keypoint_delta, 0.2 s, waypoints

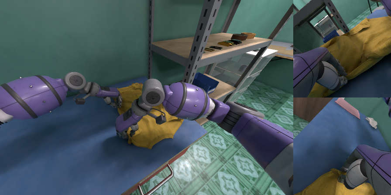R -69 388 202, 4 100 2, -96 5 -27, 0, tips 14 43 122, 17 59 125, 3 58 125, -13 54 122. L -160 383 367, 11 99 6, -87 13 -47, 0, tips 16 -43 123, 21 -56 126, 4 -50 123, -12 -49 122. Base. Head -14 41. Camera 1193, 0 66 75, 100 0 0

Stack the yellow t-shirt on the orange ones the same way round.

R508492503486501494495499496t507533480i502476489m502487495r500499500 L497483498501500502501500502t505465479i498527487m501508496r500499500 B499500500 E500500
